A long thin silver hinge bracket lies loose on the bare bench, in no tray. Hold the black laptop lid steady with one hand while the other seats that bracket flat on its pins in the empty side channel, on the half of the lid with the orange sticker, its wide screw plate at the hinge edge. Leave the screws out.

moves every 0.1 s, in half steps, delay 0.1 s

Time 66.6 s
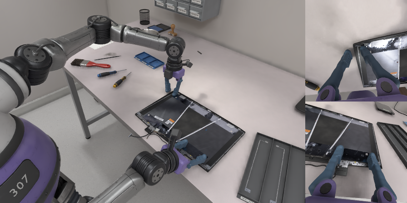C540 R534652360568545558565500424066e437624275 L520654443496600496573500431024e445587463

hold
L500500502
hold
hold
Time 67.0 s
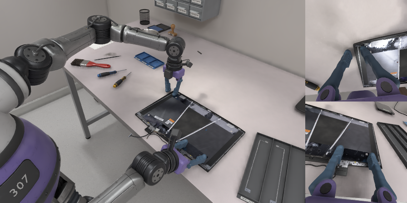C540 R534652360568545558565500424066e437624275 L520654443496600496573500431024e445587463

L502500500
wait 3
L504500502
L505500505
L503500504
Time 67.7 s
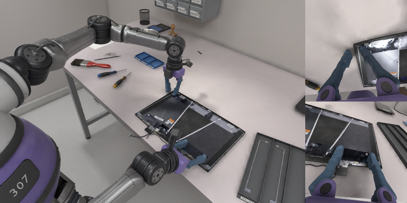C540 R534652360568545558565500424066e437624275 L520654443496600496573500431024e445587463

hold
hold
hold
hold
